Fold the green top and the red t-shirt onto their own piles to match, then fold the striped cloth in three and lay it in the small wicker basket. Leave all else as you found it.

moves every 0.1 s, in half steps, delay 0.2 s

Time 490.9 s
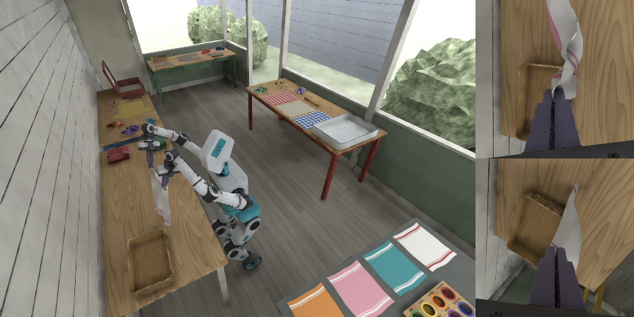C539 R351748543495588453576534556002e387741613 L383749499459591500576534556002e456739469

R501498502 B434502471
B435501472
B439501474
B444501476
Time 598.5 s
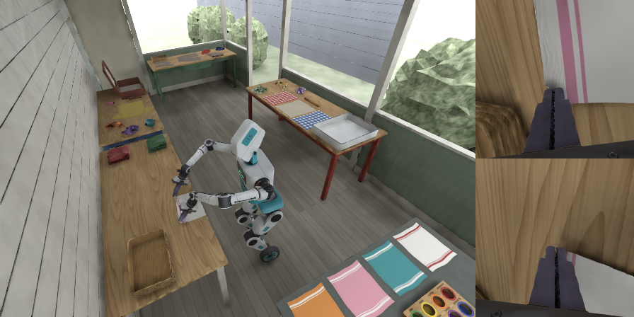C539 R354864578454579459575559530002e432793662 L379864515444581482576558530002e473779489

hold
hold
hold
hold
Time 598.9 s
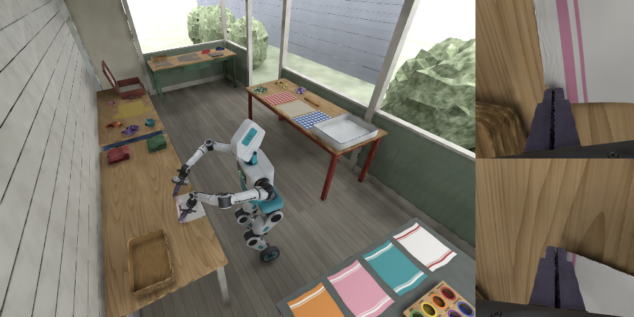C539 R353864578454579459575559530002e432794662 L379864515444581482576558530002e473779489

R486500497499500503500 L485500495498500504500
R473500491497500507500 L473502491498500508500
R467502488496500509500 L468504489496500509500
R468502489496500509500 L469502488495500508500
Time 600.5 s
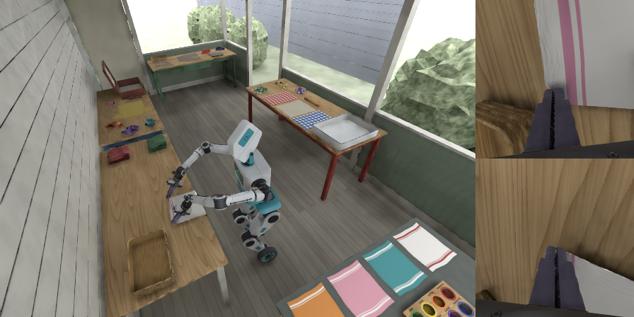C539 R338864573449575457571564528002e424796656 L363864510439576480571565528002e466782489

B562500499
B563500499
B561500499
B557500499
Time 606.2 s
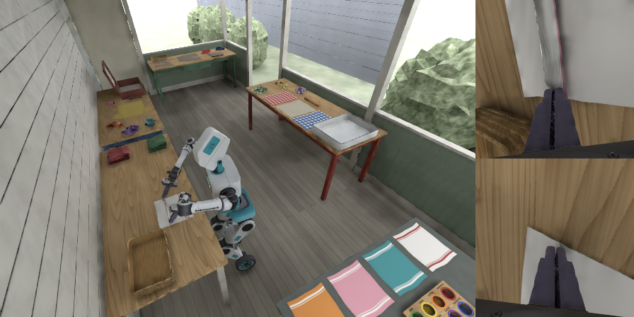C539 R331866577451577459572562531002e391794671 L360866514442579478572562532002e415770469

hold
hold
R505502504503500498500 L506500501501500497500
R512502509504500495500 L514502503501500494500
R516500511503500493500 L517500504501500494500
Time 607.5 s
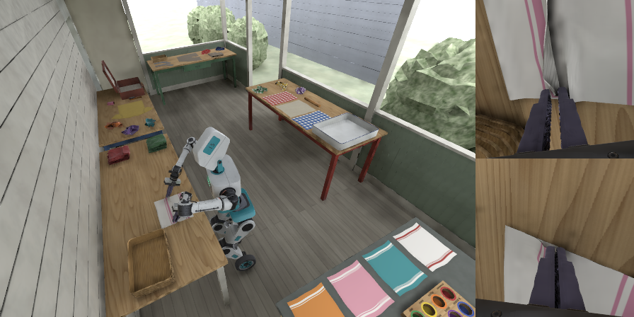C539 R338868580460585466578551535011e392793672 L367868517452586482578551535011e415770468

R500500500511502491510 L498498501506500487505
R502500499511504491500 L498500501506500487500
R502500499512504488500 L500502500506500487500
R500502500512502481500 L501502502509500480500
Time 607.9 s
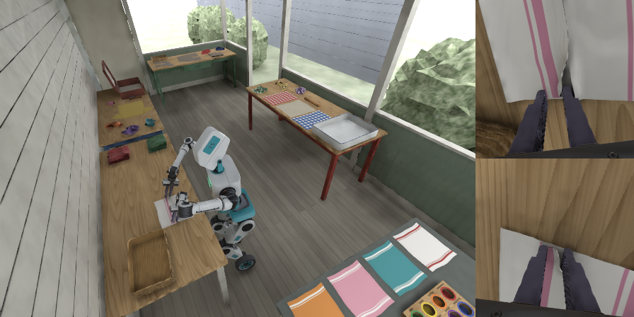C539 R338868580465590474583542537022e386790667 L366867517461591486583542537022e416769466

R500506500512500474500 L501506502512500474500
R503508501513500471500 L501508502513500471500
R506506501514500473500 L504506502512500474500
R515504505508500483500 L512504504508500483500
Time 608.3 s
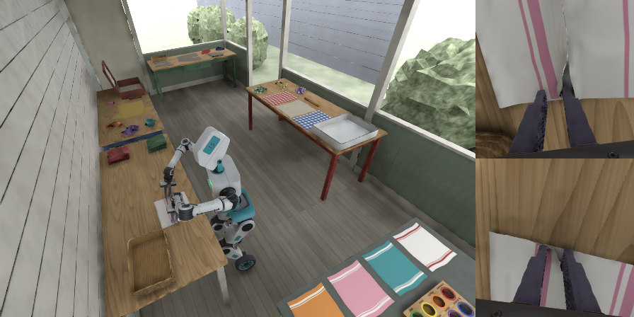C539 R338869580483597484589522539022e380788658 L367869518479598494589522540022e417773463

R521502508503500493500 L520502509
R526502512 L525500510
R526500512502500499500 L522500510500500500500e504490502
R523500511e509494511 L522502510501500497500
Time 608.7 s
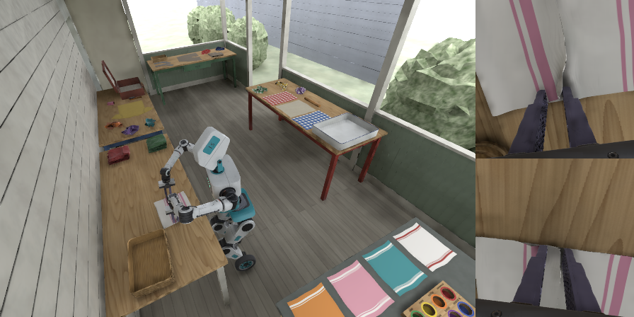C539 R341869581491599488591514540022e378787656 L370869519486599498591513540022e417775462

R525498510501500497506 L524498513501500497506
R531484504503500498500 L524482520500500496500
R538470498509500499512 L522470529499500494512
R540464492512500500500 L523464533499500494500
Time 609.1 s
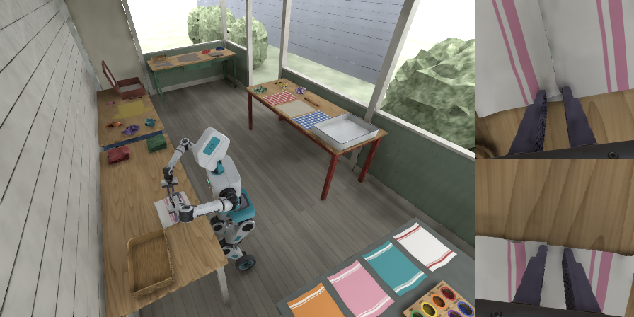C539 R347869584492599489591512540022e381787659 L375869521488599498591512540022e417774462

R542466493509502499500 L527466533499500494500
R554476504506502499500 L541476536499500494500e496478521
R568488515504500495500 L556490538500500496500e497480518
R574496518 L565494540502500496500e498486515
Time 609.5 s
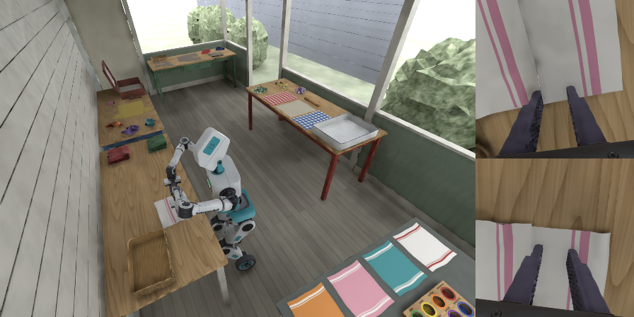C539 R358861583492600496591509540034e380782658 L382861529493600497591508540034e416769467

R569496516501500494500 L560496536502500496500e497490514
R544498511 L537498522e497494511
hold
hold
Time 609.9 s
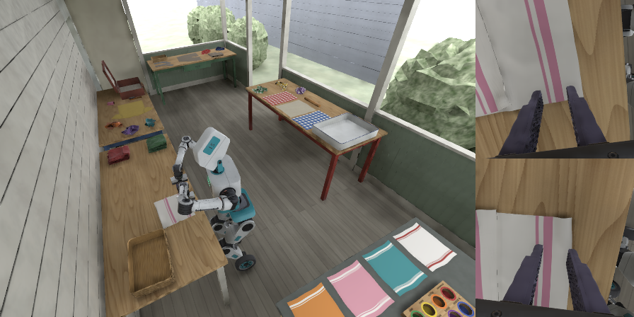C539 R371860586494600497591506540034e383782661 L393860536494600497591506540034e416766470

L500500500
hold
R500500500
hold
R502500499 L501500502
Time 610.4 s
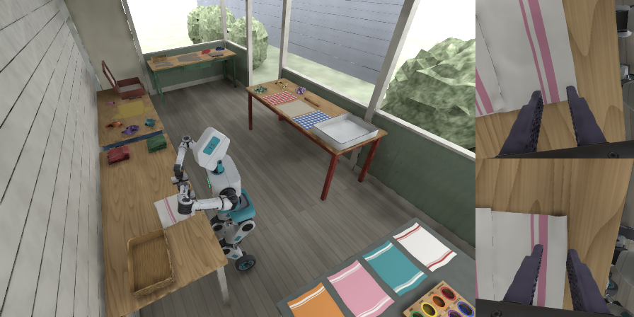C539 R372860586495600498591505540034e383782662 L394860537495600498591506540034e416766470

hold
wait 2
R498514513500496500500 L509514504502496499500
R499528524502492499500 L521528508501492497500
R497532530502490499500 L525534510499492498500
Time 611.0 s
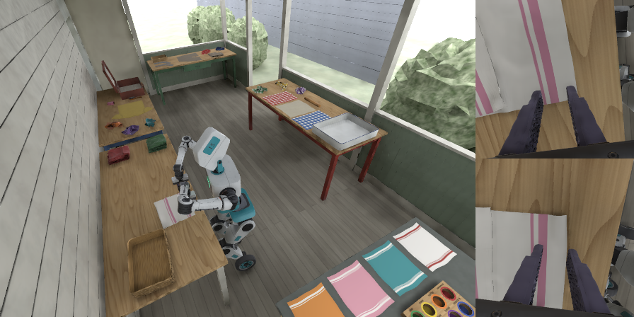C539 R372860586495600497591506541034e383782662 L394860537495600498591506541034e416766470

R496530528500492500500 L524532509500492500500
R499524517500496500500 L515524505
R499518506500498500500 L506516501
R500516500 L500514500
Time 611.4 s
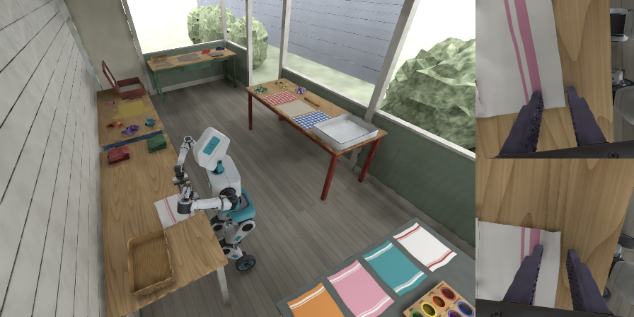C539 R372867592496600498589505546034e386786666 L399867539496600498589505546034e414769473

R500514500 L500516500
R500514500 L500514500
R500514500 L500512500
L498508501
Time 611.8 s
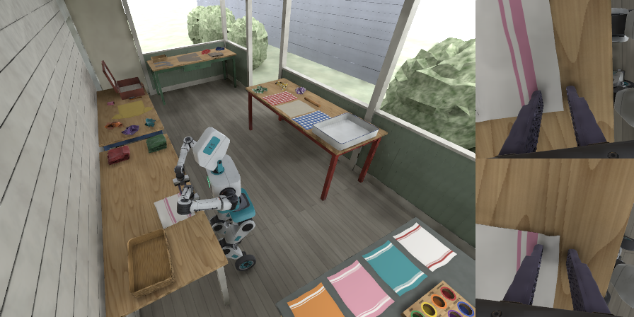C539 R371870592496600498588505547034e386787666 L400871539496600498589505546034e413771473

hold
hold
R499506498500500500494 L497504499500498500494
R496506498500500500489 L494504499500498500489
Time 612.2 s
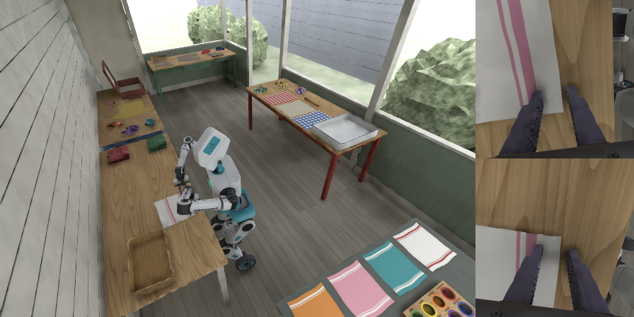C539 R371871592496600498588505547034e386788666 L400871539496600498589504546034e412771473

R495506496 L493504497
R492506495500500500494 L491504496501500502483
R492506495 L490504495
R493506497500500500491 L495506496500500500491
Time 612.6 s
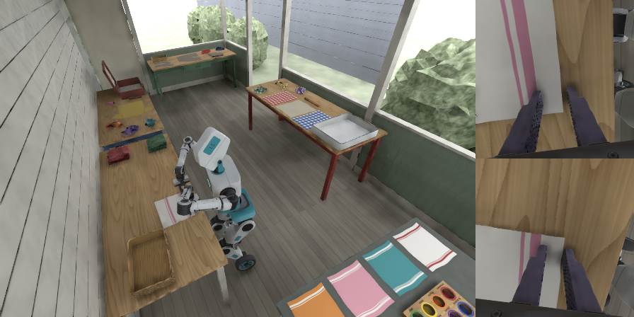C539 R371871592496600498588504547019e386788666 L399871539497600498588504547026e413772473

R493506497498500501491 L495506496497500499491e499496506
R493506497500500500494 L496506498499500498497
R494506499 L495506496
R493508497 L494506494
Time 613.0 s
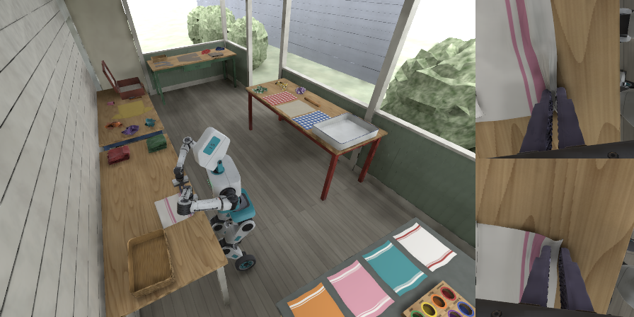C539 R370871591496600498588505547008e385787665 L398871538496600498588505547004e413771473

R493508497 L494506494
R494508499 L495506496
hold
L498506497
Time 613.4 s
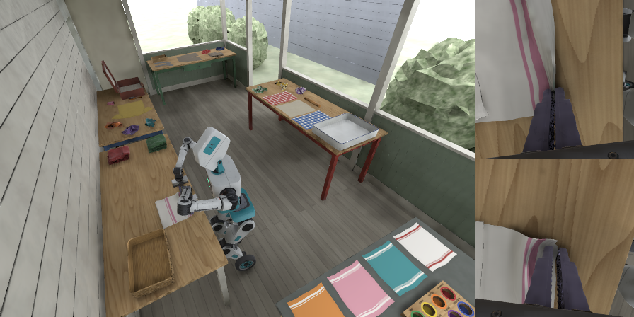C539 R369871591496600498588505547008e384787664 L397871538496600498588504547003e413771472

hold
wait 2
R494492499497500499500 L495492496499500503500
R491478496 L491476494
R487468494497500502500 L489466493499500503500
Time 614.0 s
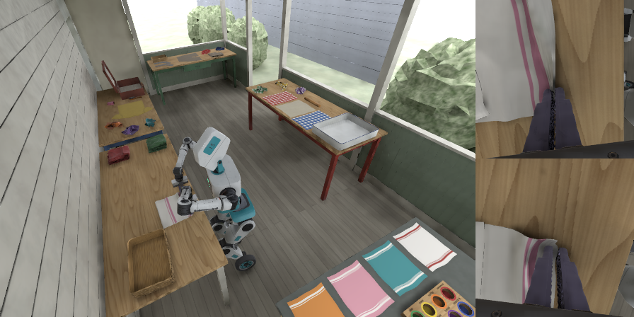C539 R369871591496600498588505547007e384787664 L397871537496600498588504547003e413771472

R482464490497500502495 L483464492499500503500
R476466487e496480493 L476468487499500503500
R469470484498500501500 L469470484499500503500
R464472480498500504500 L464472480
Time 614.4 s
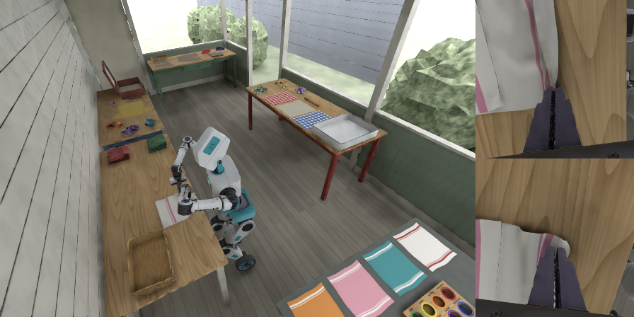C539 R365863589495600496588506547003e385784664 L392863535494600498588507547003e415768470

R461474479 L462474481499500503500
R473484486498500501500 L476484487
L491496494501500502500e505492497
R500500500
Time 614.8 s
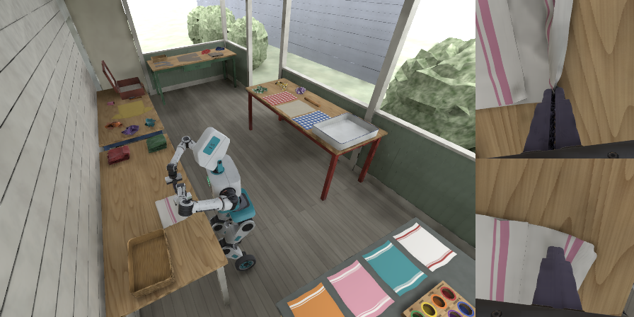C539 R358858585494600495588508547000e383782661 L386858532492600497588508547003e417767467

L500500500
R500500500500500500510 L500500500
R508502505 L505504504
R516504511500500500520 L513510506
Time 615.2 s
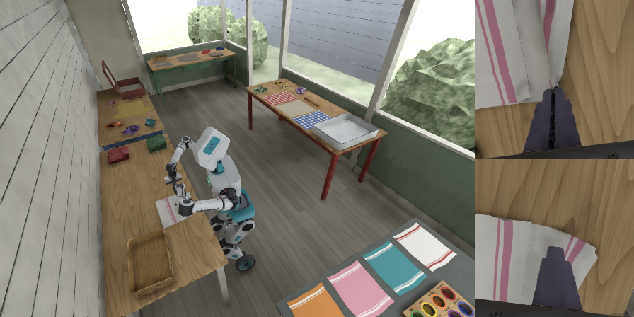C539 R357858585494600494588508547000e382782660 L385858531492600498588508547003e418766467

R522504512 L517514508
R524504513500500500507 L518514510
R523508514 L518516510
R522510512500500500507 L517518508
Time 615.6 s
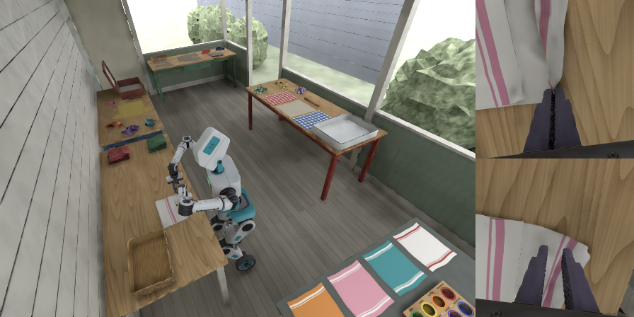C539 R361859587494600494588508547027e384783663 L388860533491600498588508547003e417766468

R521512511 L515518509
R522512510 L517518508
R518512510 L516518507
R515510509 L511516507
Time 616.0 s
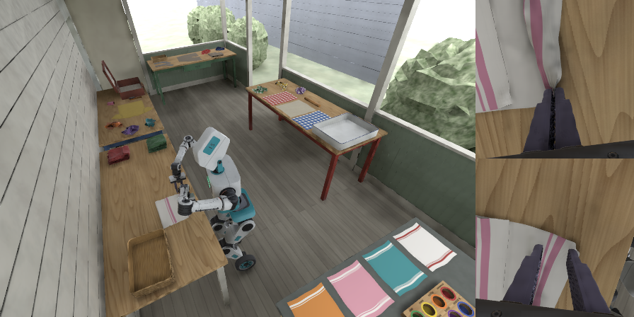C539 R366861590493600494588509547034e387785667 L392864535491600498588508547003e416767470

R514510508 L510514505
R511510507 L510512505
R510510505 L510512505
R512508504 L509514506
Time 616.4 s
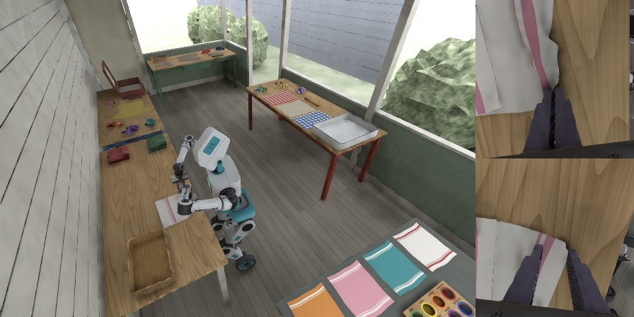C539 R369863591493600494588509547034e388786668 L395868536492600498588508547003e414769471

R509506504 L507510503
L503504501
hold
hold
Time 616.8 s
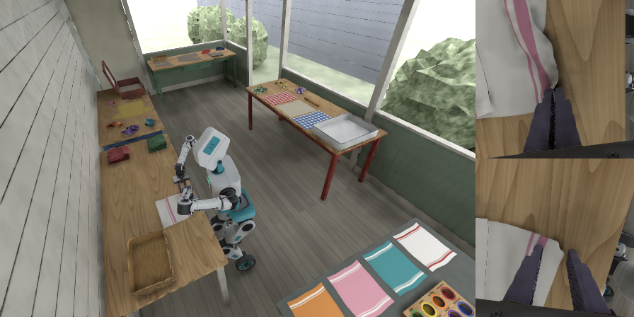C539 R371865592494600494588509547034e389787669 L396870537492600498588508547003e414770472

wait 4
R502508499
R505518497
R507522496
R507520496
R502514496
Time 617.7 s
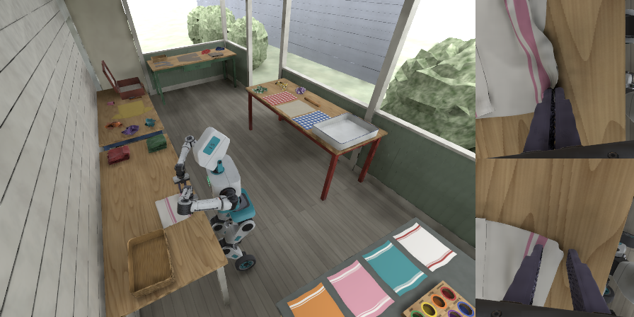C539 R372867592494600494588508547034e388788669 L396870537492600498588508547003e414770472

R501510497
R500508500
R500508500
R500508500
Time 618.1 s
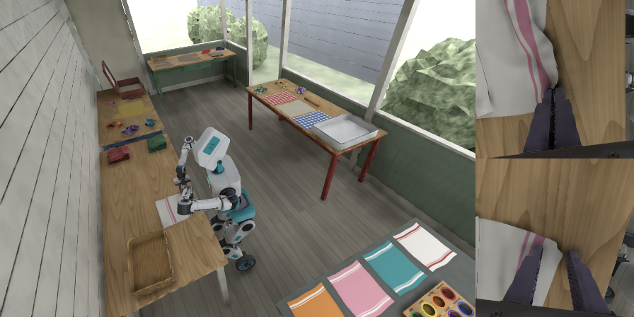C539 R372870591494600494588508547034e388789668 L396870537492600498588508547003e414770472

R500508500
R500508500 L497502499
R500508500500500500495 L497502499
R499508498
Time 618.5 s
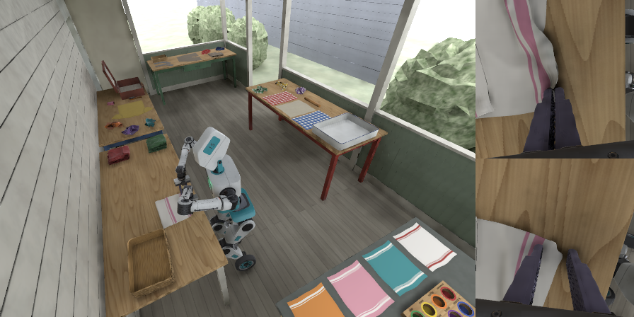C539 R372871591493600494588508547034e387789668 L396870537491600498588509547003e414770472

R497508499498500501491 L500500500
R496508498
R492506495498500501489
hold
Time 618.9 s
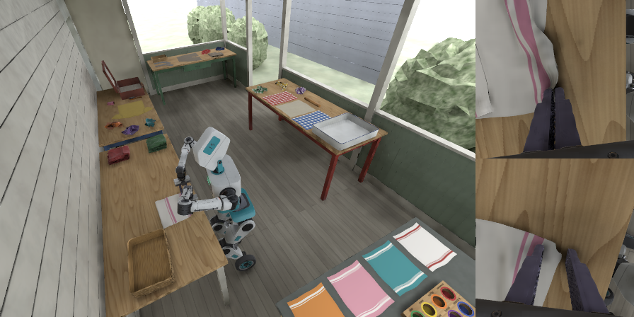C539 R373871591494600495588507547027e387789668 L396870537491600498588509547003e414770472

R489506493497500502490e500494500
R487506494496500505490 Le501490506
R491506496498500504497
hold
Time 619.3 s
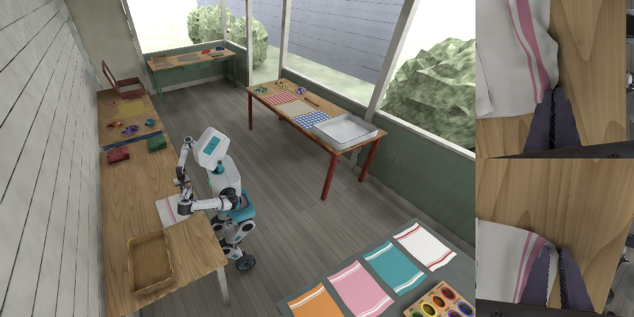C539 R372871591494600495588507547014e386788667 L396870537491600498588509547003e414769472

R488506496498500501493
R487506494498500501493
R493506497498500501500
R497506499
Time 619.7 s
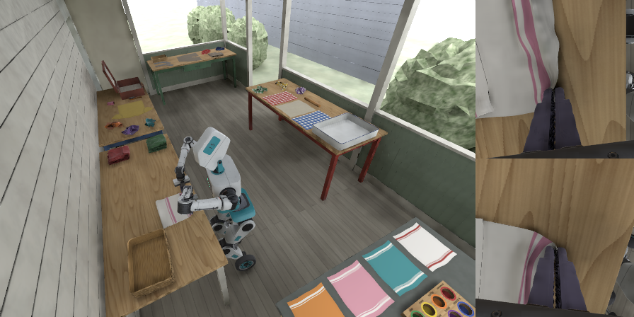C539 R370871590494600495588508547004e386787666 L396870537491600498588508547003e414768472

R497506499498500501495
R496506498
hold
hold
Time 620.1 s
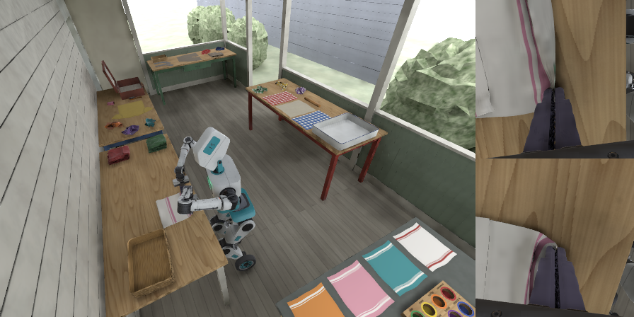C539 R370871590493600494588509546002e386788666 L396870537491600498588508547003e414768472

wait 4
R501502502 L498496501
R501496502 L497494499
R502492503 L497492499
R502488503 L499492498
R499484503 L495488496498500501500
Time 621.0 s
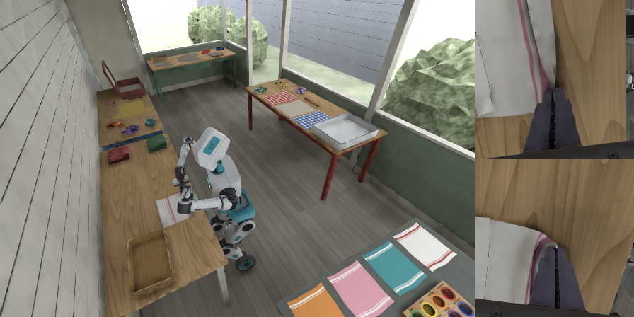C539 R370871590493600494588509546002e386788666 L396869537492600498588508547003e414768472

R497482502 L492486495
R497482502 L490486495
R497482502 L490486495
R490480499 L490486495
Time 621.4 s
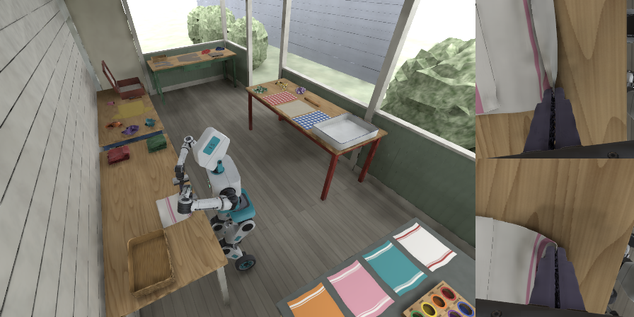C539 R370867590493600494588509546002e387786668 L394866536491600497588509547003e415767471

R485478498 L487486494
R483480496 L486486492
R485482495 L488486491
R492488498 L492492495
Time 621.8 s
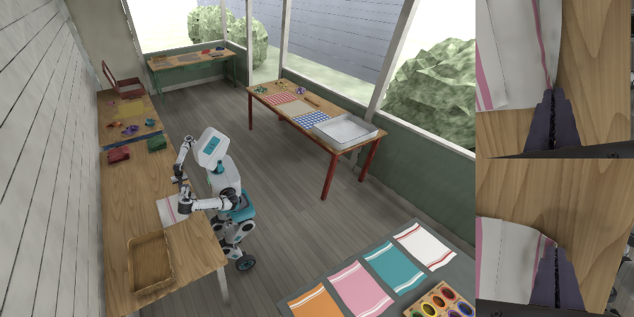C539 R368863590493600494588509546002e387785667 L392863535491600497588509547003e416766470

hold
R498500501 L500500500
hold
hold
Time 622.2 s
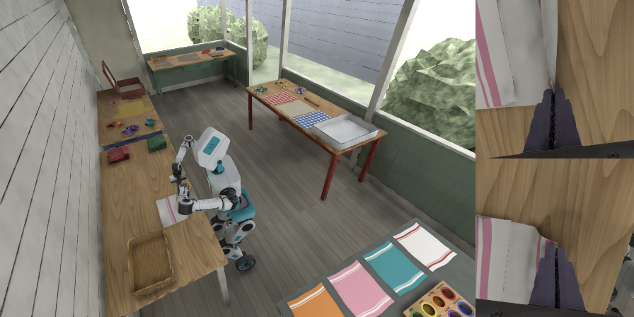C539 R366861590493600494588509546002e387784667 L390861534491600497588509547003e417766469

hold
hold
R498502501
hold
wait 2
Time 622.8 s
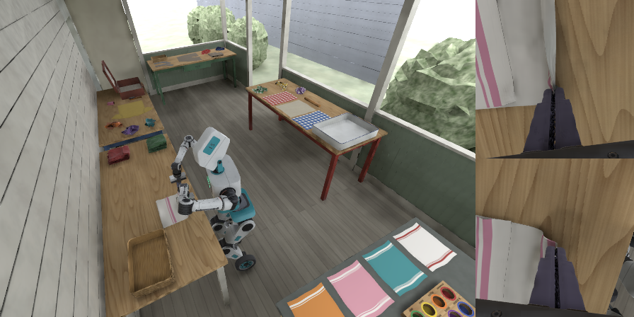C539 R365861590493600494588509546002e387785667 L390861534491600497588509547003e417766469

R492488495 L493490497
R484476493 L489480493
R481472493 L486476492
R481474493 L486476492
R481476493 L486480492
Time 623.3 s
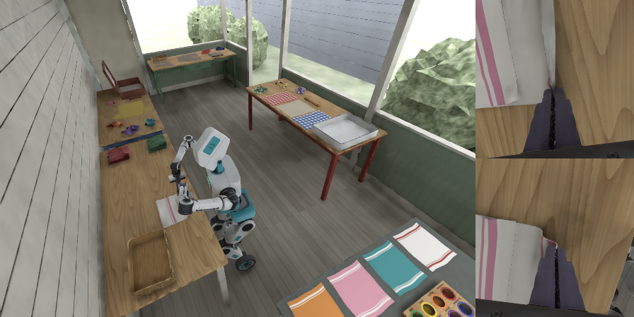C539 R364858589493600494588509546002e386784666 L389859533491600497588509547003e417765468

R484480493 L489484493
R487480494 L490486495
R485480495 L490486495
R485482495 L490486492
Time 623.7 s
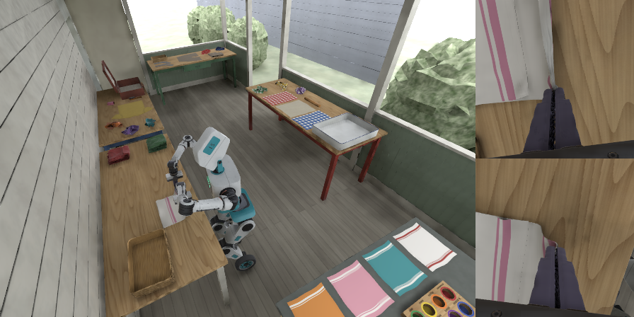C539 R360853587493600494588509546002e385781664 L386855532491600497588509547003e419764467

R487484494 L490488492
R491490496
R496496500 L499498498
L500500500
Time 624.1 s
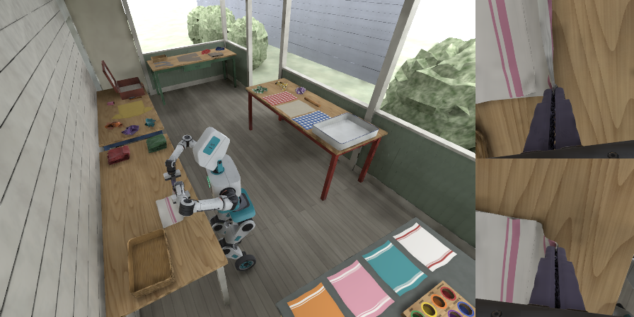C539 R357849586493600494588509546002e384780662 L384852530491600498588509547003e419763466

hold
R500500500
R497500499 L499500498
R480496491 L485496491
R463492483501500502500e485486476 L471494483
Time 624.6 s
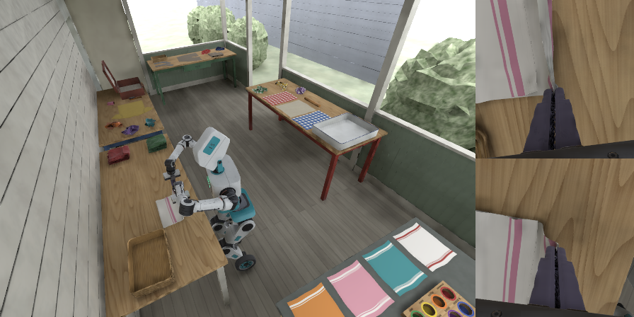C539 R357849586493600494588509546002e384780662 L384852530491600497588509547003e419763466

R456490478499500503500 L464494480498500501500
R455490476 L464494480
R456498478498500504500 L462498481498500504500e501498502
R453504477499500506500 L461502479498500504500
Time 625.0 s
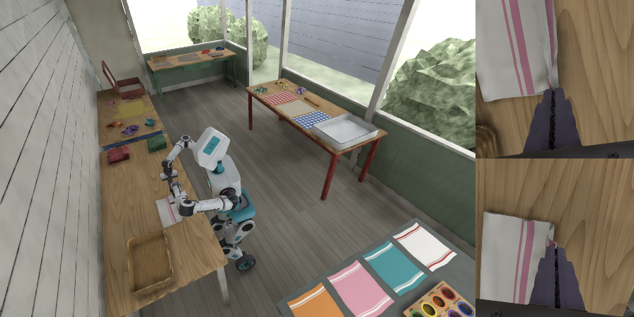C539 R350847583493600494588509546002e381778658 L379851527491600497588509547003e419764465

R455506476499500506500 L461504479496500505500
R455508476499500506500 L461506479496500505500
R456516478497500507500 L463514478499500506500
R456524478 L463520478499500506500
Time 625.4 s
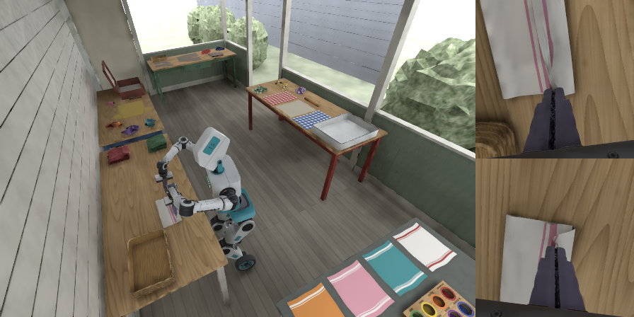C539 R339848577490599492588512546002e377779650 L369851523488599495588513546003e418766466

R458526477499500506500 L460522477498500504500
R459528478499500506500e488508477 L462522481498500504500
R466524483497500507500e491504482 L472520485498500504500
R477522489 L479518489498500504500
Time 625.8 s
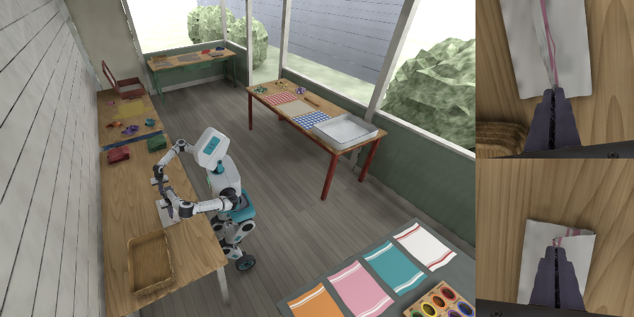C539 R330853572487599491587516546002e373781644 L361855518485599494587516546003e417770466

R480522491 L482516490498500504500
R480522491498500504500 L483516492498500504500
R480520491 L482518490498500504500
R480518491498500504500 L485516491
